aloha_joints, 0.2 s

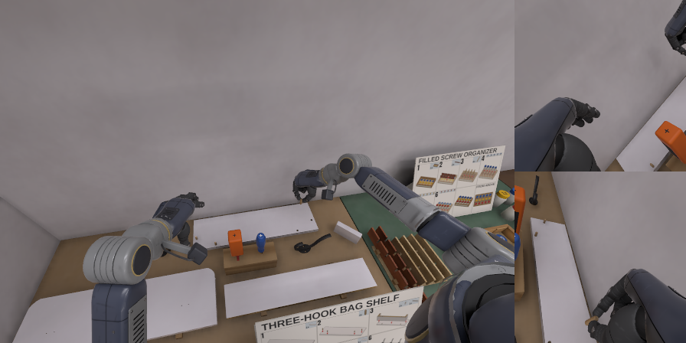R joints 62 61 -87 76 82 -54 -38, 545 -269 1094, 0 0 -100, 70 71 1, 0, tips 15 36 124, 16 56 125, 7 44 70, -10 40 62, -21 40 56. L joints -48 6 34 129 3 -82 -7, 434 79 1215, 24 -8 -97, -91 33 -26, 96, tips 15 12 123, 21 -106 124, 4 -106 125, -13 -107 122, -28 -104 102. Torso joints 844. Base. Camera 113 -25 1707, 69 -14 -71, -20 -98 0
[-0.829, 0.109, 0.592, 2.243, 0.049, -1.430, -0.121, 1.00, 0.015, 0.012, 0.123, 0.021, -0.106, 0.124, 0.004, -0.106, 0.125, -0.013, -0.107, 0.122, -0.028, -0.104, 0.102, 1.075, 1.056, -1.521, 1.331, 1.438, -0.949, -0.666, 0.00, 0.015, 0.036, 0.124, 0.016, 0.056, 0.125, 0.007, 0.044, 0.070, -0.010, 0.040, 0.062, -0.021, 0.040, 0.056, 0.844, 0.000, 0.000, 0.000]

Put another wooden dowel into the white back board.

[-0.822, 0.106, 0.599, 2.243, 0.062, -1.427, -0.128, 1.00, 0.015, 0.012, 0.123, 0.021, -0.106, 0.124, 0.004, -0.106, 0.125, -0.013, -0.107, 0.122, -0.028, -0.104, 0.102, 1.068, 1.059, -1.523, 1.333, 1.432, -0.947, -0.655, 0.00, 0.015, 0.039, 0.123, 0.016, 0.054, 0.125, 0.007, 0.044, 0.070, -0.010, 0.041, 0.062, -0.021, 0.040, 0.056, 0.844, 0.000, -0.008, -0.020]
